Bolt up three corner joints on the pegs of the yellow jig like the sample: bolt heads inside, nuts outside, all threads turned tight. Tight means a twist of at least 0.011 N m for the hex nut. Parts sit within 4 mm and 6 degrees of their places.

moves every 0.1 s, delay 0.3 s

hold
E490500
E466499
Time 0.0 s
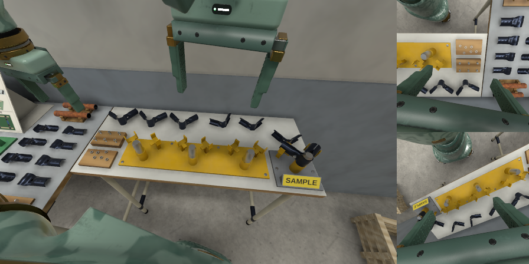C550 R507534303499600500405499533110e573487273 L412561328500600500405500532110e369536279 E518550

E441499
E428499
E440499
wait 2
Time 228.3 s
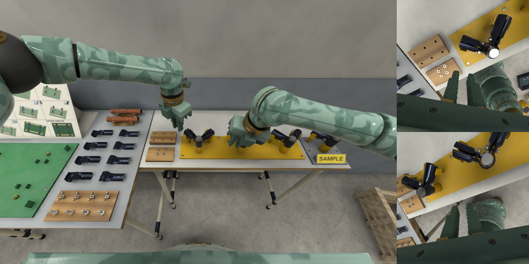C549 R532604329483597515597520484015e609556289 L481604347501600499574499433016e424523309 E500550

hold
hold
hold
hold
hold
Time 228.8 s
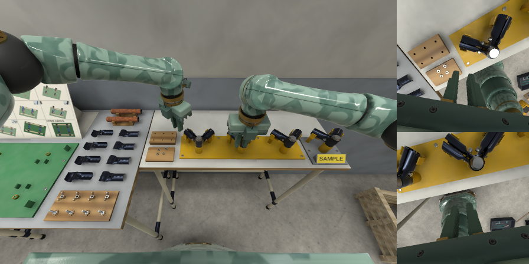C549 R537604328500600500600500499015e602549297 L481604347501600499574499433016e424523309 E500550

R500500501
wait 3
B501499505
B503496518
B506493535
B508490550
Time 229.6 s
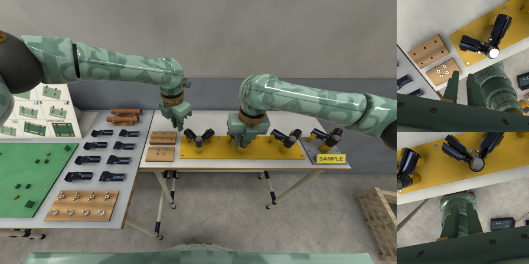C549 R537604329500600500600500499015e602549297 L481604347501600499574499433016e424523309 E500550

B510488560
B510487562
B509488556
B507490545
B505494529
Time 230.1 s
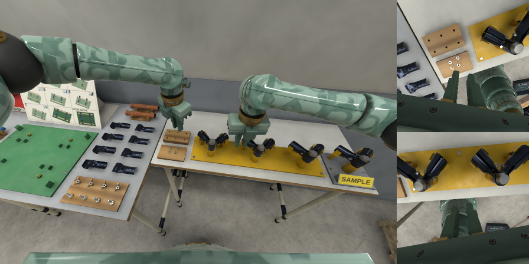C549 R537604329500600500600500499015e603549294 L481604347501600499574499433016e426523310 E500550

hold
hold
hold
hold
hold
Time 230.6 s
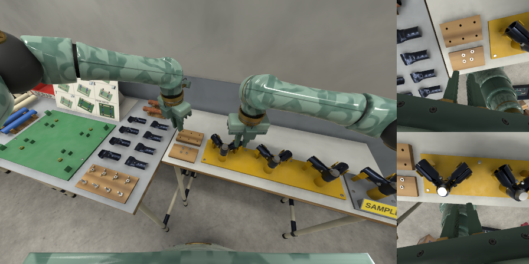C549 R537604329500600500600500499015e602549297 L481604346501600499574498433016e424523309 E500550

hold
hold
L500506500
L500514500
L499525501
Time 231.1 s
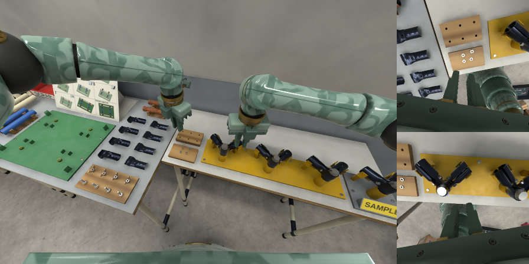C549 R537604329500600500600500499015e602549297 L481604347501600499574499433016e424523309 E500550

L499534501501500500500
L499540501
L499539501501500501500e509524502
L499533501e509519501
L500527500e506516500
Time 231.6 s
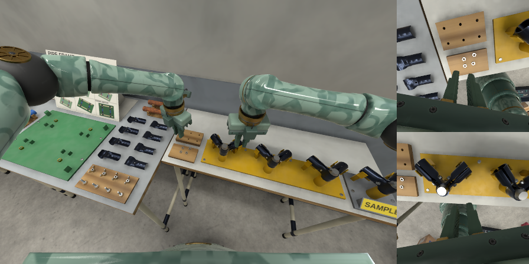C549 R537604329500600500600500499015e602549297 L481617347501600499574499433016e425530310 E500550

L500517500
L500510500501501500500
hold
L500501499
hold
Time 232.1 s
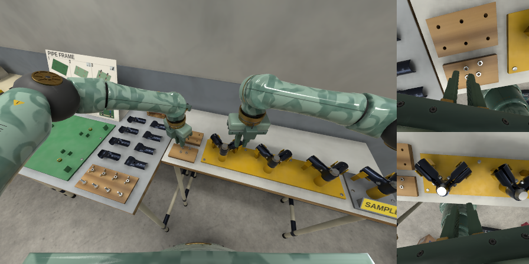C549 R537604329500600500600500499015e602549297 L481631348500600499574500433016e429541311 E500550

hold
L501504500
L504508500500499500500
L505511499
L504512499
L502510499
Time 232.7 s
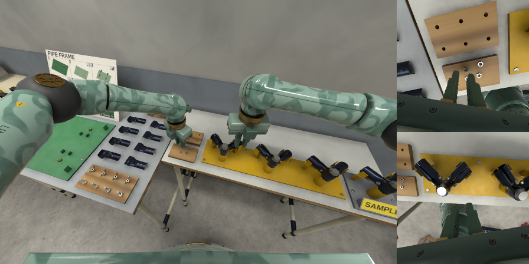C549 R537604329500600500600500499015e602549297 L481633347500600500573500432016e430542311 E500550

L501506499
L500503500
hold
hold
L500499499500500500484
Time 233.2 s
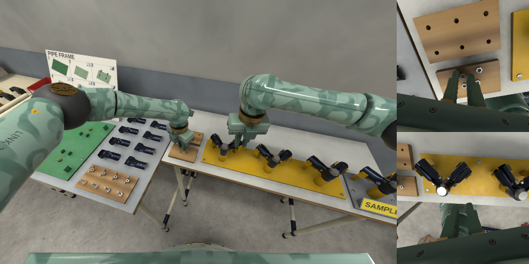C549 R537604329500600500600500499015e602549297 L483638347500600500574500433016e432546310 E500550

hold
hold
hold
hold
hold
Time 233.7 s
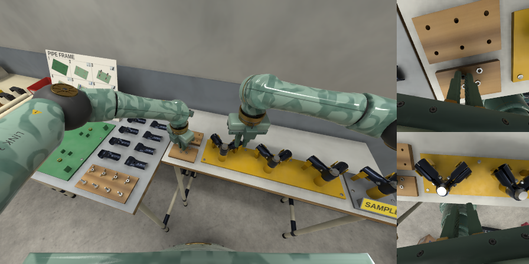C549 R537604329500600500600500499015e602549297 L483639347500600500574500433009e432546310 E500550

L500496500
L500490500
L500478500
R499500500 L498468499500499500500e491475501
R492501502500499500500 L491459496500496500500e484467500
R483503505500497500500 L481458492499492500500e474466496
R469505509500495500500 L465463485499485500500e463466491
R456507513500494500500 L451472480499478500500e452469484
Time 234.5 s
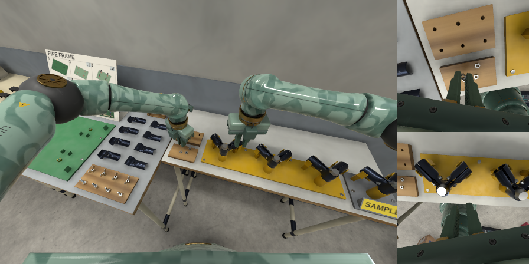C549 R537604329500600500600500499015e602549297 L482630347500600500574500433009e430540311 E500550

R448509516500493500500 L442477477499474500500e446473477
R446510517501493500500 L439480475499473500500e442483470
R447513517501493501500 L439480475499473500500e444490466
R450518515501494501500 L443483477499475500500e448498463
R457527513501495500500 L456487483499481500500e462501469
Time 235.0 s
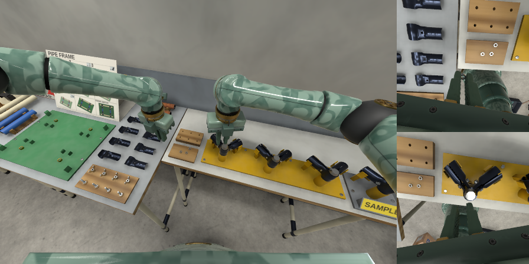C549 R519608335500600499600500508015e584552305 L462612340500600501591500459009e408523304 E500550

R466534510 L471491488499487501500e477501479
R478536507501499501500 L486496494499493501500e490499490
R488532504 Le497499497
R495525502 L500500499
R498515500
